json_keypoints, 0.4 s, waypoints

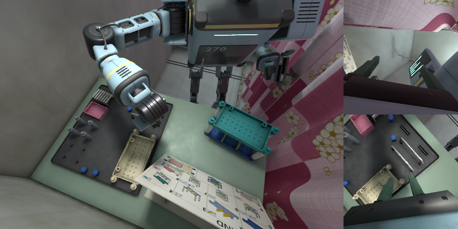R 466 -355 149, -26 -24 -93, -69 73 0, 40. L 252 223 223, 55 -24 80, -81 9 58, 110. Base. Camera 741 -231 741, -46 -4 -89, -2 100 -3
{"right": {"points": [496.9, -325.5, 261.2, 486.6, -376.8, 149.1, 445.2, -332.9, 149.0]}, "left": {"points": [186.6, 251.7, 126.9, 199.8, 228.8, 260.8, 305.1, 217.6, 185.4]}, "base": [0.0, 0.0, 0.000]}

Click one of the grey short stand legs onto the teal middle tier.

{"right": {"points": [462.2, -462.6, 245.3, 472.6, -517.4, 134.9, 416.5, -495.1, 135.1]}, "left": {"points": [186.7, 251.4, 127.3, 199.7, 228.6, 261.3, 305.1, 217.3, 186.0]}}
